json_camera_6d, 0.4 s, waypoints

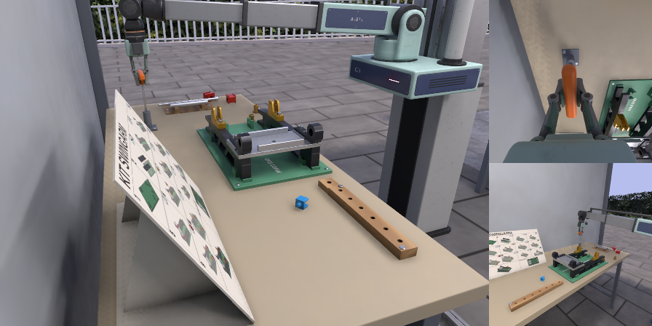R -348 -280 1232, 3 91 42, 95 -16 29, 16. Base. Camera 1237, -3 -90 -43
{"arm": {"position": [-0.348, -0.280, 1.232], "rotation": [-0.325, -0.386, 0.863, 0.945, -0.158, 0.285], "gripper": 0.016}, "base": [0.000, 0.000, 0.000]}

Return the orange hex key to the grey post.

{"arm": {"position": [-0.348, -0.273, 1.235], "rotation": [-0.325, -0.386, 0.863, 0.945, -0.157, 0.286], "gripper": 0.000}, "base": [0.000, 0.000, 0.000]}
